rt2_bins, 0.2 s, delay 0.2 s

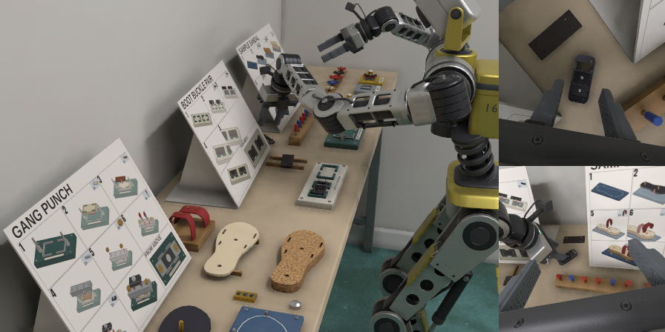R 422 -265 263, 84 22 -50, 27 -96 4, 110. L 556 -135 71, 31 -22 -92, -74 -67 -9, 44. Base. Camera 77 1832 766, 24 -89 -38, -96 -27 1

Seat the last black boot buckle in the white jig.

0 128 128 128 128 128 128 0 131 125 112 128 128 129 152 128 128 128
